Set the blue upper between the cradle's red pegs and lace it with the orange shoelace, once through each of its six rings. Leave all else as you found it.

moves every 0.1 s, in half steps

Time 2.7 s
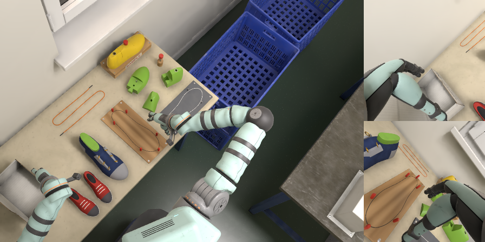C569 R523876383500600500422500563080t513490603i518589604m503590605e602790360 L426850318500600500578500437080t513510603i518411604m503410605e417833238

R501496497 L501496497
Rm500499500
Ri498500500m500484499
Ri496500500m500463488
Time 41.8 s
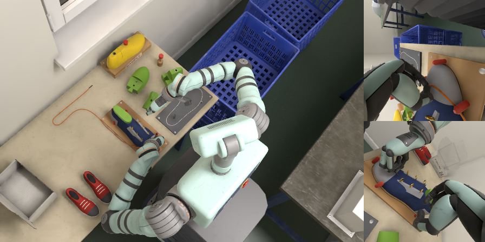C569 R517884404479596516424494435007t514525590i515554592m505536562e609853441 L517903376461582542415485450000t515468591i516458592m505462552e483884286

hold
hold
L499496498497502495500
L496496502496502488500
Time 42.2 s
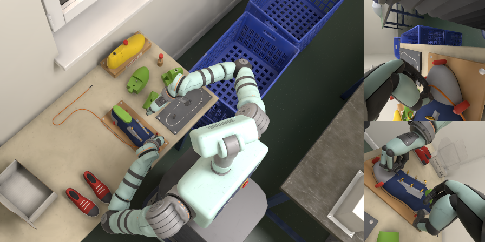C569 R517884404479596516424494435007t514525590i515554592m505536562e609853441 L517903376462583541414486451000t515468591i516458592m505462552e482883286

L495496503494504485500
L495494503493504483500
L496494505493504483500
L496496502495502487500
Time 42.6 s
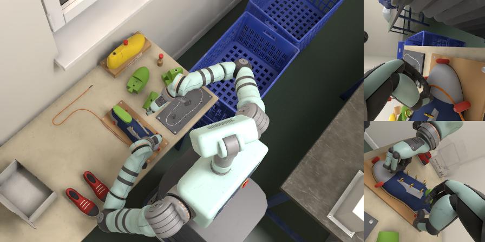C569 R517884404479596516424494435007t514525590i515554592m505536562e609853441 L516903377474589538412494454000t515468591i516458592m505462552e479881287

L498496501
L500498500499500498500
hold
hold
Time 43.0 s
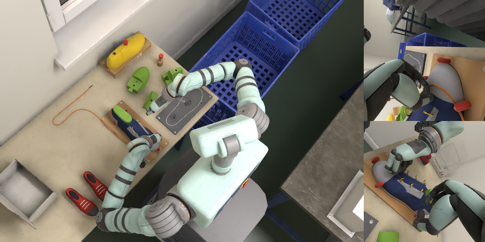C569 R517884404479596516424494435007t514525590i515554592m505536562e609853441 L516903377477590537411496454000t515468591i516458592m505462552e478880288

R501498497500496504500 L502496499499498498500
R502498495499492507500 L501496502498496496500
R502498495499494507500 L500496504499496498500
R500498496501496506500 L499494507502498499500
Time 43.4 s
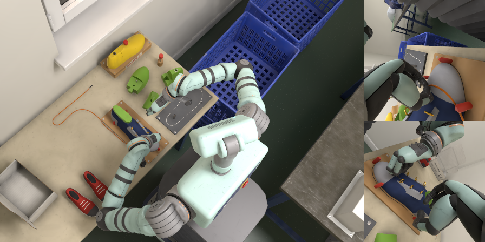C569 R517884403474595515427491433007t514525590i515554592m505536562e611854441 L516903378477591535412497452000t515468591i516458592m505462552e478880289

L497494508509500504500
L497494506516500510500
L498494505521502514500
L497494504523504518500
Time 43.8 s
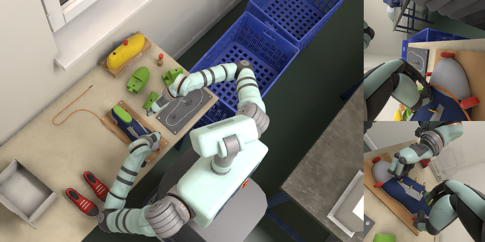C569 R517884403473595515428490432007t514525590i515554592m505536562e611854440 L515902380472585545412497452000t515468591i516458592m505462552e480882287

L499496503524506519500e521516475
L500496504524506519500
L499494503521506514500
L498496501514504510500
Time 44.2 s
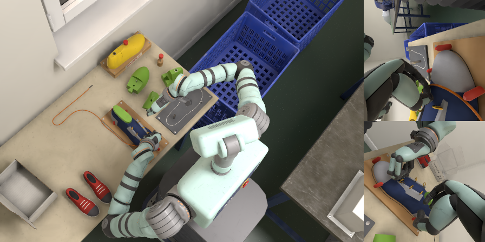C569 R517884403473595515428490432007t514525590i515554592m505536562e611854440 L515901382464572560411493455000t515468591i516458592m505462552e484885282

L498498501508502507500
hold
hold
R497502486500502504500 L501496497
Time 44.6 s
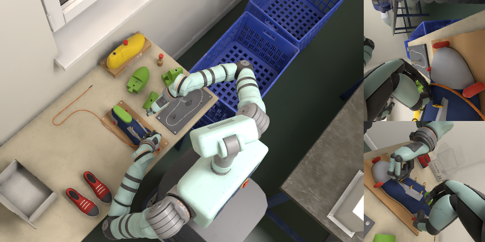C569 R517884403473595515428490432007t514525590i515554592m505536562e611854440 L514901382463569563411492456000t515468591i516458592m505462552e485885281

R494508471498504510500
R492514459498506514500
R488518450498508517500
R487520444499508519500
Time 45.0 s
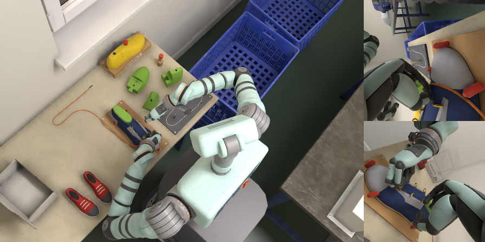C569 R514887395464592515426482435007t514525590i515554592m505536562e611864435 L514901382463569562411492456000t515468591i516458592m505462552e485885281

R487520446499508521500
R493520456500508518500
R501524468500506513500
R503524480498504510500
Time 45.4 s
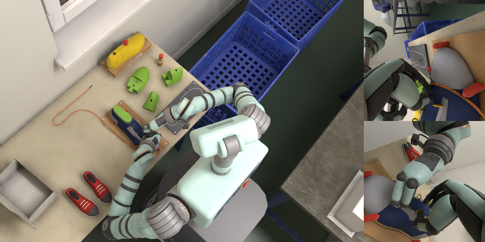C569 R512892385454587517425472440007t514525590i515554592m505536562e613877424 L514901382463569563411492456000t515468591i516458592m505462552e484885281

R504522491
R501520497
R496514500501500502500
R496510502
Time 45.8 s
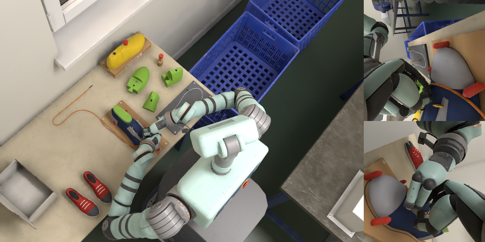C569 R512897385451586517426470440007t514525590i515554592m505536562e615880421 L514901382463569562411492456000t515468591i516458592m505462552e484885281

R500506500
hold
R501498497
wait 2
Rt500502500i500497500
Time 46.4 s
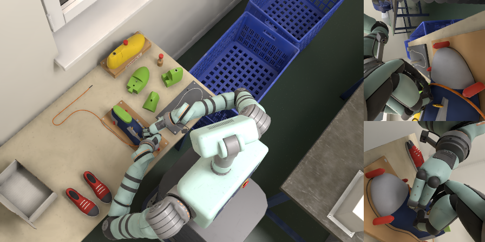C569 R512898385451586517426470440007t514525590i515554592m505536562e616880420 L514901382463569562411492456000t515468591i516458592m505462552e484885281

Rt500504500i500495500
hold
Rt500503500i501495500
Ri501495500
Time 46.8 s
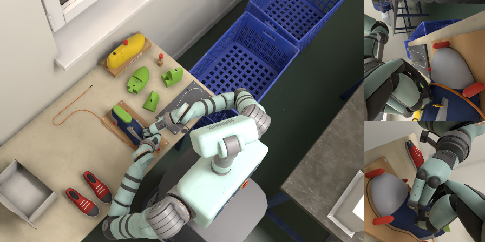C569 R512898385451586517426470440001t514529590i515548592m505536562e616880420 L514901382463569562411492456000t515468591i516458592m505462552e484885281

Rt500502500i501495500
Rt500503500i500495499
Rt500503500
Rt500504500
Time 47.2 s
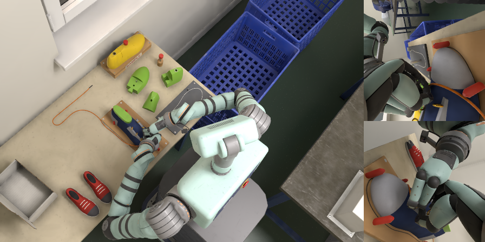C569 R512898385451586517426470440000t515531590i516543592m505536562e616880420 L514901382463569562411492456000t515468591i516458592m505462552e484885281

Rt500499500i500500501
Rt501502498i501497498
Rt501506497i501493496m500500497
Rt501509495i502491494
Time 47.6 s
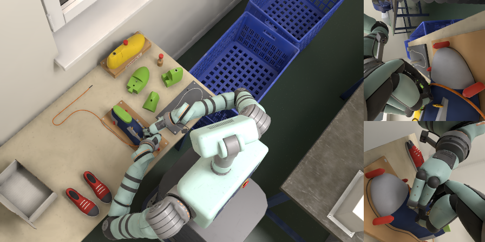C569 R512898385451586517426470440000t515531590i516543591m505536561e616880420 L514901382463569562411492456000t515468591i516458592m505462552e484885281

hold
Rt502514492i503488491m500500497 Lt501493496i501505496m500500502
Rt502514491i503487490 Lt500499498i500498498m500500504
Rt502515491i503486490m500500497 Lt500504499i499492500m500501508
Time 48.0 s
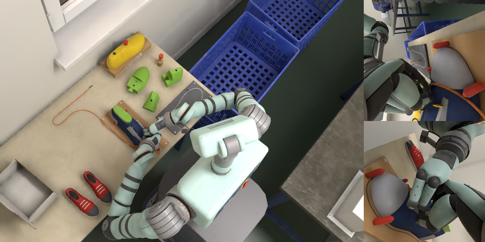C569 R512898385451586517426470440000t515532590i516543591m505537557e616880420 L514901382463569562411492456000t515467591i516456591m505463555e484885281

Rm500500497 Lt500505500i499492500m500501505
Lt500505500i499493501
Rm500500498 Li500497500m500500502
hold
hold
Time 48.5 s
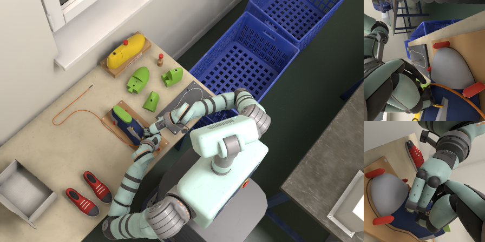C569 R512898385451586517426470440000t515532590i516543592m506537554e616880420 L514901382463569562411492456003t515472590i515448592m505464561e484885281

Rm500501499 Lm500500502
hold
R500496500 L503492494
R499496503 L508486489
R500492504501500502500 L510482486
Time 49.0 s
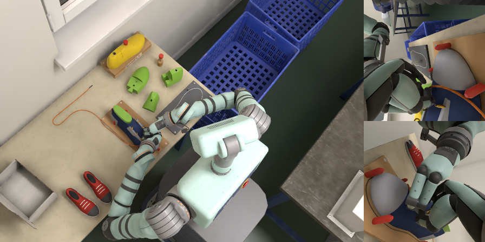C569 R512898385451586517426470440000t515532590i516543592m505538553e615880421 L515899381463569563411492456004t515473590i515448592m505464562e485885280

R500488504 L510478486
R502482504e499498503 L511476487500498500500
R506476503 L511474487
R499474503501494493500 L503472494502494495500
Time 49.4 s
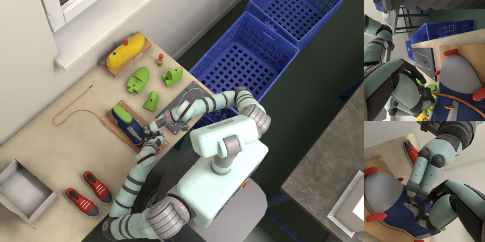C569 R512895386451585517426469440000t515532591i516543592m505538553e616879421 L517895378462569562411492455004t515473590i515448592m505464562e485885280

R487472505502488483500 L491474505503486492500
R476472506502482478500 L481476512504480491500e519514510
R468472508502480474500 L479476516506478490500
R466472509504480473500 L479474516505476488500
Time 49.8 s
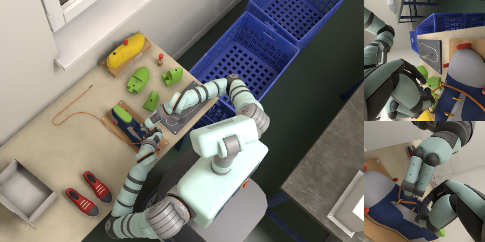C569 R507890388463592514430482431000t515532591i516543592m505538553e601867433 L514890381459570559418500443004t515473590i515448592m505464562e488887282

R468472508502480474500 L479474516503478489500
R478476505501484479500 L483480511504482491500
R488484502501490488500 L489484508503486494500
R495490498502496495500 L496490505503492496500
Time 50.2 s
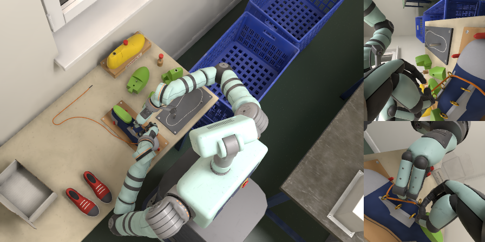C569 R503886389475596512436493423000t515532590i516543592m505538553e589856437 L510886383457571555426507433004t515473590i515448592m505464562e490889285

L498494501502496499500
hold
hold
L497498504496498500500t500501500i500499500
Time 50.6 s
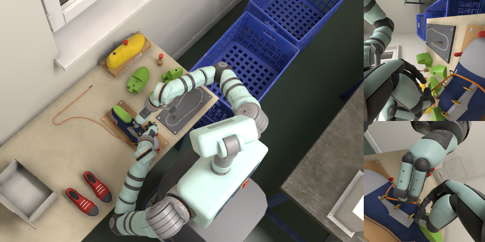C569 R502885389477596512437494423000t515532590i516543592m505538553e588856438 L509885384456571554428508431004t515473590i515448592m505464562e491889285

L494498510493494499500
L490502514492494497500
L490504514494494497500t500501500
L492504511496496497500
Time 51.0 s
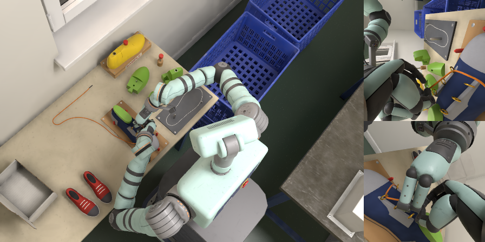C569 R502885389476596512437494423000t515532590i516543592m505538553e588856438 L507886387455575548431505427005t515474590i515447592m505464562e490888290

L496502505
L498500501
hold
hold
Lt500497500i500503500
